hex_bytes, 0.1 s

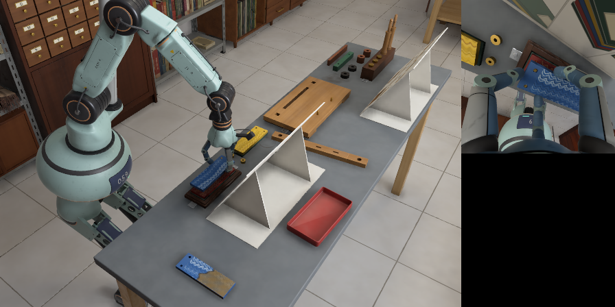R -33 936 1074, 0 100 0, -59 0 -80, 57, tips 0 -34 146, 32 19 146, -34 20 146. Base. Camera 1004, -1 64 77, 100 1 0

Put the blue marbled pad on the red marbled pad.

800800800800800800B318007F280080080080080A80E808800800800
